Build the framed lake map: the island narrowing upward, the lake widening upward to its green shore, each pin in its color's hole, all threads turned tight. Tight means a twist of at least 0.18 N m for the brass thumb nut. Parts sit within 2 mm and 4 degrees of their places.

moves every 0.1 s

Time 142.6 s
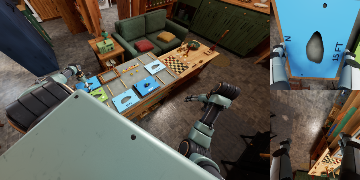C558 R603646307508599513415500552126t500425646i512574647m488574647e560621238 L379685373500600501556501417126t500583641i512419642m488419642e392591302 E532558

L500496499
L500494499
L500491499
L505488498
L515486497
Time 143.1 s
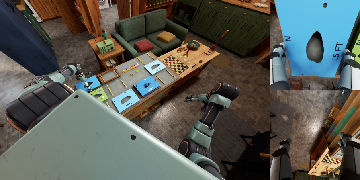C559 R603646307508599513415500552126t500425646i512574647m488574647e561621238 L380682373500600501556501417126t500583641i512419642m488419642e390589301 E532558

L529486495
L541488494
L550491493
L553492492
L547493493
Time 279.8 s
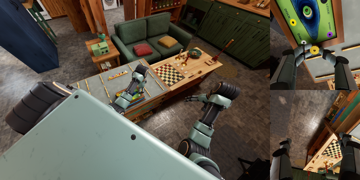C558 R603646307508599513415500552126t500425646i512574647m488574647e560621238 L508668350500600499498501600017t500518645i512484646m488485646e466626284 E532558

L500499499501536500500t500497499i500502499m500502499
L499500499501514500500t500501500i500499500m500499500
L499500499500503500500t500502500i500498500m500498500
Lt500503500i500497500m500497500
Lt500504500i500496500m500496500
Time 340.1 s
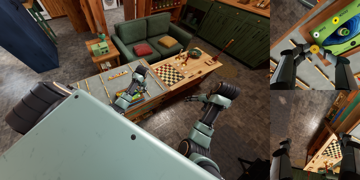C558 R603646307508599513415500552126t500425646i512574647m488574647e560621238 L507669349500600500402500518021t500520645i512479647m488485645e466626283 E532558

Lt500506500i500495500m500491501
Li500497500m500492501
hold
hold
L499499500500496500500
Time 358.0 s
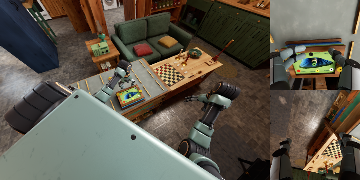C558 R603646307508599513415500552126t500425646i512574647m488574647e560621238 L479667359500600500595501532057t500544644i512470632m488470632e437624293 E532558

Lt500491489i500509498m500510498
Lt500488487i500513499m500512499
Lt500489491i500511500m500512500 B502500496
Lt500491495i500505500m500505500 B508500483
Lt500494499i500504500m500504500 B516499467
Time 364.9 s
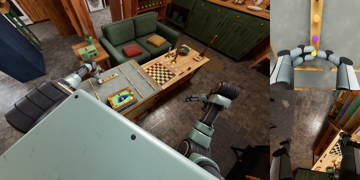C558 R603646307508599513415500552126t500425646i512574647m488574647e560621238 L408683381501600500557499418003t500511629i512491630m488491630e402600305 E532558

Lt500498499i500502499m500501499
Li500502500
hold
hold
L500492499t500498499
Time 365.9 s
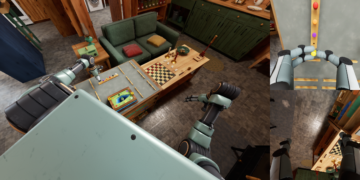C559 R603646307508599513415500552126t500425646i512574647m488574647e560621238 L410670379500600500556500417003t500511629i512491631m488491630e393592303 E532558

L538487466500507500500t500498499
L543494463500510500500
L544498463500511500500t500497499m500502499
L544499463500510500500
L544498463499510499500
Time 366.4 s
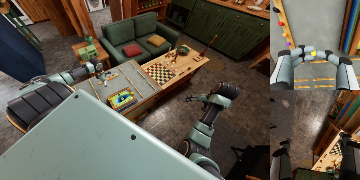C558 R603646307508599513415500552126t500425646i512574647m488574647e560621238 L431667362499600500542501409002t500510629i512491630m488491630e388590298 E532558

L544498462499511499500
L544498463500511500500
L544498463500511500500
L544498464500510500500
L544498463500510500500
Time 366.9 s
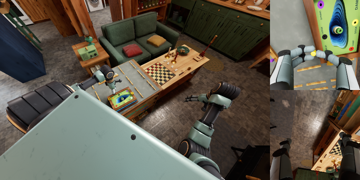C558 R603646307508599513415500552126t500425646i512574647m488574647e560621238 L454666344500600500524500403002t500510629i512491630m488491630e398607287 E532558

L543499463500510500500
L540498466499510500500
L534498471499509500500
L529499475500507500500
L519502483
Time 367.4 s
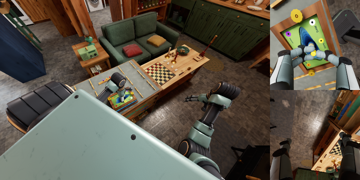C558 R603646307508599513415500552126t500425646i512574647m488574647e560621238 L473666329500600500509500400002t500510629i512491630m488491630e423626269 E532558

L511504489
L504503495499500500500
L501501498
hold
hold
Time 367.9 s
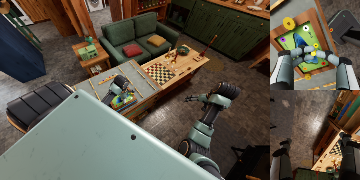C558 R603646307508599513415500552126t500425646i512574647m488574647e560621238 L476667326500600499508499400002t500510629i512491630m488491630e429628265 E532558

hold
hold
hold
L499500499
hold
R500499499
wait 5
L501501498
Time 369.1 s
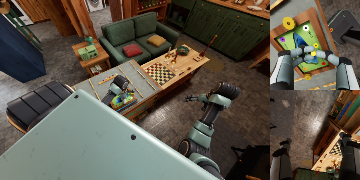C558 R603646307508599513415500552126t500425646i512574647m488574647e560621238 L475667326500600499508499400002t500510629i512491630m488491630e428628265 E532558

L502503496
L502504496
L501504497
L500504498
L500504499
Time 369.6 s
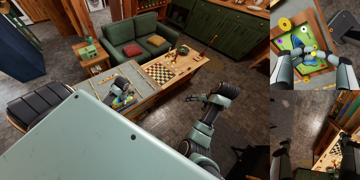C558 R603646307508599513415500552126t500425646i512574647m488574647e560621238 L476670325500600499508499400002t500510629i512491630m488491630e430628263 E532558

L500503499
L500503500
hold
hold
hold
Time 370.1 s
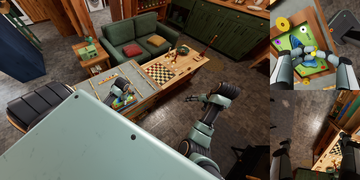C558 R603646307508599513415500552126t500425646i512574647m488574647e560621238 L476671325500600499508499400002t500510629i512491630m488491630e430628263 E532558

L499500498
L499502498
L500503498
L500503498
Lt500500499i500500499m500501500
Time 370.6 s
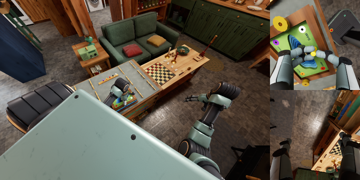C558 R603646307508599513415500552126t500425646i512574647m488574647e560621238 L476672325500600499508499400002t500510629i512491630m488491630e430628262 E532558

Lt500503500i500497500m500497500
Lt500506501i500494501m500494501
Li500494501
Lm500495501
Li500498500m500498500
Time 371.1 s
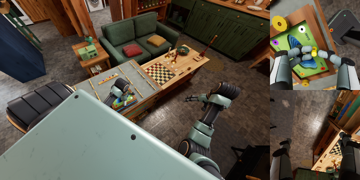C558 R603646307508599513415500552126t500425646i512574647m488574647e560621238 L476673325500600499508499400013t500516630i512485631m488485631e430628262 E532558

hold
hold
hold
L500491499
L499483500
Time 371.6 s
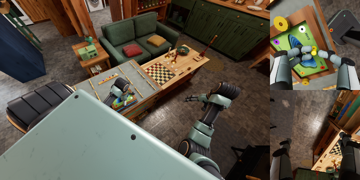C558 R603646307508599513415500552126t500425646i512574647m488574647e560621238 L476671325500600499508499400014t500516630i512485631m488485631e430628262 E532558

L495482504
L489485510
L478491522500498500500
L468497533501496500500
L460500539500493500500
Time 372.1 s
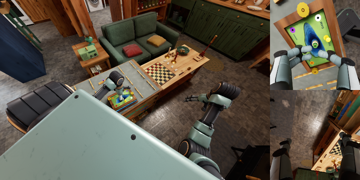C558 R603646307508599513415500552126t500425646i512574647m488574647e560621238 L466666335500600500511500401014t500516630i512485631m488485631e416623275 E532558

L460499540500490499500
L460498540500489499500
L460499540501489500500
L460499540501490500500
L461499540500490500500
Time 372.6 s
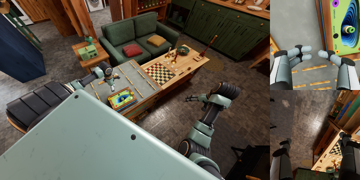C558 R603646307508599513415500552126t500425646i512574647m488574647e560621238 L446666356500600500529500404014t500516630i512485631m488485631e396603293 E532558

L460500540500489500500
L460502540501489500500
L461505539501490500500
L463509537501490500500
L466514534500490501500
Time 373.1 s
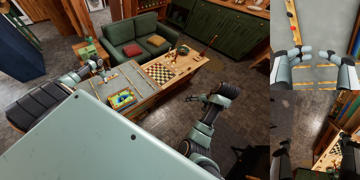C558 R603646307508599513415500552126t500425646i512574647m488574647e560621238 L425669376501600500547499412014t500516630i512485631m488485631e397597302 E532558

L470517530500490501500
L476516525501492501500
L481514518501494501500
L489512510
L495511503
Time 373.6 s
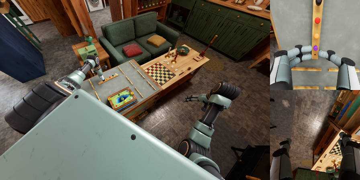C559 R603646307508599513415500552126t500425646i512574647m488574647e560621237 L415677386501600499556499417014t500516630i512485631m488485631e407601309 E532558

hold
L500502498
hold
hold
L501498499
hold
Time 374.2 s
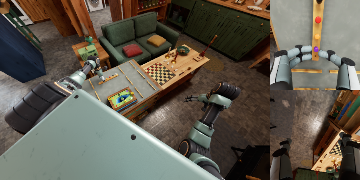C559 R603646307508599513415500552126t500425646i512574647m488574647e560621238 L415679387500600500556500417014t500516630i512485631m488485631e408602309 E532558

hold
hold
hold
hold
L501498498
hold
L500498498
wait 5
L502499497
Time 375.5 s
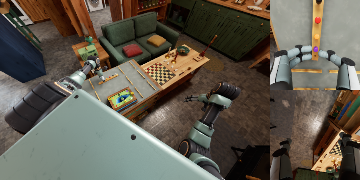C559 R603646307508599513415500552126t500425646i512574647m488574647e560621238 L415679386500600500556500417014t500516630i512485631m488485631e408602309 E532558

L502500496
L502502496
L501503498
L501506498
L501507499
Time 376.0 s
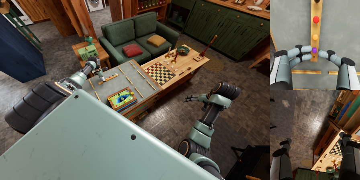C558 R603646307508599513415500552126t500425646i512574647m488574647e560621238 L416681386500600500556500417014t500516630i512485631m488485631e408602309 E532558

L501506499
L500504499
hold
hold
hold
Lt500494500i500505500m500505500
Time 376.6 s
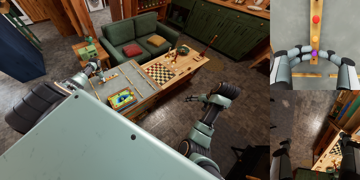C559 R603646307508599513415500552126t500425646i512574647m488574647e560621238 L416683386500600500556500417014t500516630i512485631m488485631e410603309 E532558

hold
Li500505500m500505500
Lt500496500i500505500m500505500
Lt500501500i500505500m500501500
Li500506500
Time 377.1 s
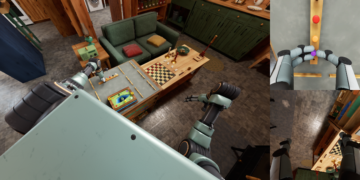C558 R603646307508599513415500552126t500425646i512574647m488574647e560621238 L416683386500600500556500417003t500510630i512491631m488490631e410603309 E532558

Lt500499499i500501499m500501499
Lt500497498i500501498m500503499
Li500499498m500502499
Li500501499m500503499
hold
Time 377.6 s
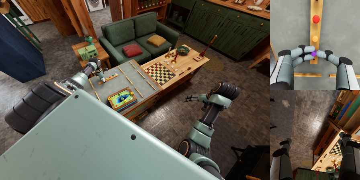C559 R603646307508599513415500552126t500425646i512574647m488574647e560621238 L416683386500600500556500417002t500511629i512492630m488491631e410603309 E532558

hold
L500491498
L500481498
L500467499
L504459497
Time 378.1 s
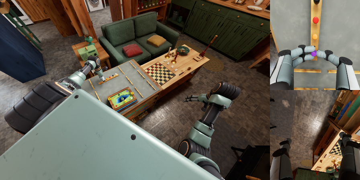C559 R603646307508599513415500552126t500425646i512574647m488574647e560621238 L416677385500600500556500417002t500511629i512492630m488491631e406601308 E532558

L519464488
L537479477
L550491470t500497499
L552496470i500502499
L553498469m500503498
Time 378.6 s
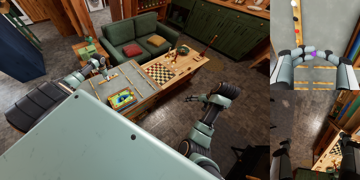C558 R603646307508599513415500552126t500425646i512574647m488574647e560621238 L434667376500600500556500417002t500510629i512492630m488491631e402601303 E532558

L553499469
L552498470
L553498469
L550498470
L549498471
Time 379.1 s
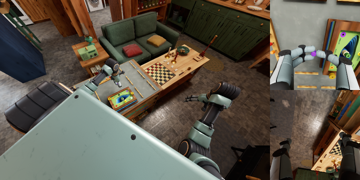C558 R603646307508599513415500552126t500425646i512574647m488574647e560621238 L460666361500600500556500417002t500510629i512492630m488491630e416616295 E532558

L542498475
L535499479
L524501485
L515503490
L506502495
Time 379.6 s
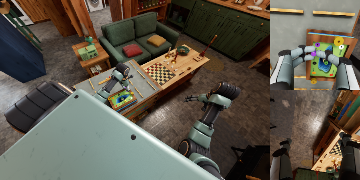C558 R603646307508599513415500552126t500425646i512574647m488574647e560621238 L476667352500600500556500417002t500510629i512492630m488491630e431625288 E532558

hold
hold
hold
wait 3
L500500500
hold
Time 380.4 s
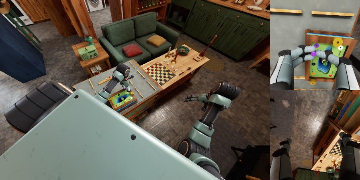C558 R603646307508599513415500552126t500425646i512574647m488574647e560621238 L477668352500600500556500417002t500510629i512492630m488491630e432625287 E532558

hold
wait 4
L502501497
L504502495
L504503495
L503503497
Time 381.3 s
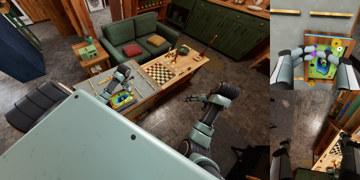C558 R603646307508599513415500552126t500425646i512574647m488574647e560621238 L478669351500600500556500417002t500510629i512492630m488491630e434626286 E532558

L501504499
L500504499
L500504499
L500503499
Lt500497498i500501500
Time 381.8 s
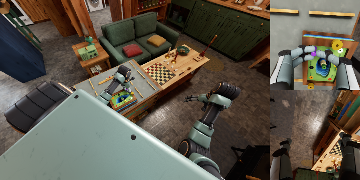C558 R603646307508599513415500552126t500425646i512574647m488574647e560621238 L478671350500600500556500417002t500510629i512492630m488491630e435626285 E532558

L499500499
hold
L500499499
hold
hold
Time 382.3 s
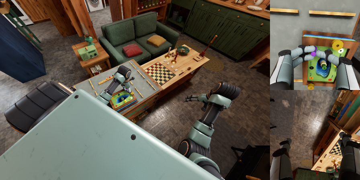C558 R603646307508599513415500552126t500425646i512574647m488574647e560621238 L478671350500600500556500417001t500510629i512492631m488491630e434626285 E532558

hold
L500500499
L500502499
L500503498
L500502498t500498499
Lt500499500i500501500m500501500
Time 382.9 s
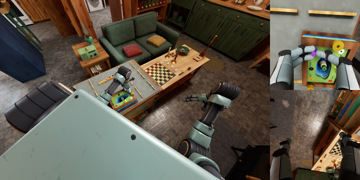C558 R603646307508599513415500552126t500425646i512574647m488574647e560621238 L478672350500600500556500417001t500510629i512492631m488491630e435626285 E532558

L500500499t500501500i500499500m500499500
Lt500502500i500497500m500498500
Lt500504500i500496500m500496500
Lt500505500i500495500m500495500
Li500496500
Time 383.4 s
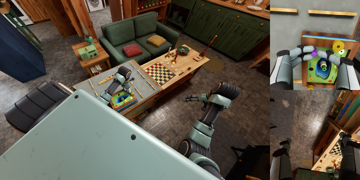C558 R603646307508599513415500552126t500425646i512574647m488574647e560621238 L478673350500600500556500417009t500514630i512489631m488488630e435626285 E532558

Lt500502500i500496500
Li500498500
hold
hold
hold
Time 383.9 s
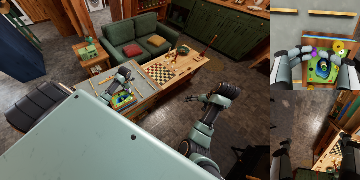C558 R603646307508599513415500552126t500425646i512574647m488574647e560621238 L478673350500600500556500417014t500516629i512485631m488485630e435626285 E532558

L500490499
L498483500
L493481505
L485485511
L471492520
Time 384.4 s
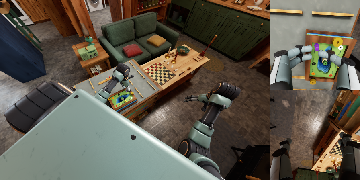C558 R603646307508599513415500552126t500425646i512574647m488574647e560621238 L475666353500600500556500417014t500516629i512485631m488485630e431624289 E532558

L459497529
L453500534
L451499536
L451499535
L453500535
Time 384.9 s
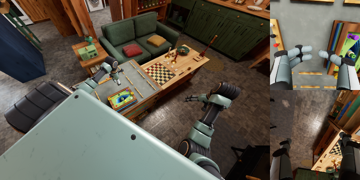C559 R603646307508599513415500552126t500425646i512574647m488574647e560621238 L453666369500600499556499417014t500516629i512485631m488485630e413612300 E532558

L453504535
L454508533
L456513531
L461517528
L468518523
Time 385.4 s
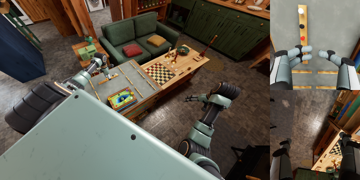C559 R603646307508599513415500552126t500425646i512574647m488574647e560621238 L430672386501600499556499417014t500516629i512485631m488485630e411604309 E532558

L476515518
L485513510
L493511504
L499507500
hold
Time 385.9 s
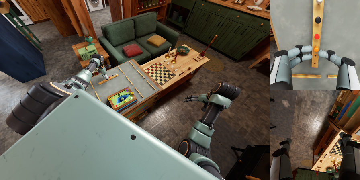C559 R603646307508599513415500552126t500425646i512574647m488574647e560621237 L422679392500600499556499417014t500516629i512485631m488485630e416603314 E532558

hold
L500498498
hold
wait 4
L501498498
hold
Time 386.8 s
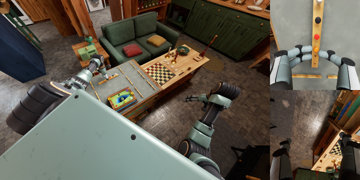C559 R603646307508599513415500552126t500425646i512574647m488574647e560621238 L423679392500600500556500417014t500516629i512485631m488485630e416603314 E532558

hold
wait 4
L501499497
L502500496
L502502496
L501503497
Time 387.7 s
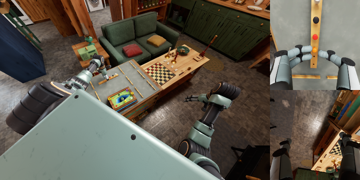C559 R603646307508599513415500552126t500425646i512574647m488574647e560621238 L423680391500600500556500417014t500516629i512485631m488485630e416604313 E532558

L500505498
L500507499
L501506499
L501504499
hold
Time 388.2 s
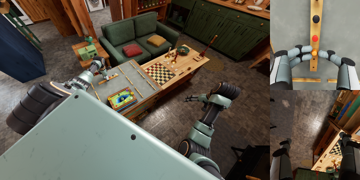C559 R603646307508599513415500552126t500425646i512574647m488574647e560621238 L423683391500600500556500417014t500516629i512485631m488485630e418604313 E532558

L500500498
hold
Lt500494500i500505500m500505500
hold
Li500505500
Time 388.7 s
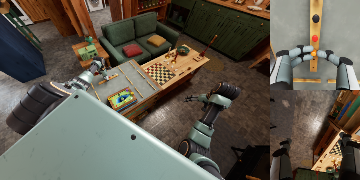C559 R603646307508599513415500552126t500425646i512574647m488574647e560621238 L423683391500600500556500417005t500511630i512489631m488489630e418605313 E532558

Lt500496500i500505500m500505500
Lt500502500i500501500m500505500
Lt500500499i500501499m500501500
Lt500498497i500502498m500501498
Lt500498499i500501499m500499499
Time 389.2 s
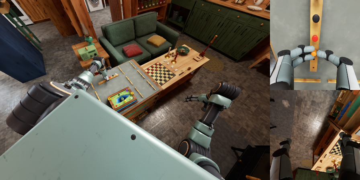C559 R603646307508599513415500552126t500425646i512574647m488574647e560621238 L423683391500600500556500417003t500511629i512491630m488491630e418604313 E532558

L501498499t500497499i500502499m500501499
hold
hold
hold
L500491499
L500482499
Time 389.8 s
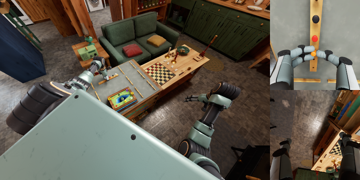C559 R603646307508599513415500552126t500425646i512574647m488574647e560621238 L423682391500600500556500417002t500510629i512491630m488491630e417604313 E532558

L500468499
L500460496
L505459486500501500500
L511467472500504500500
L517481458500507500500i500502499m500502499
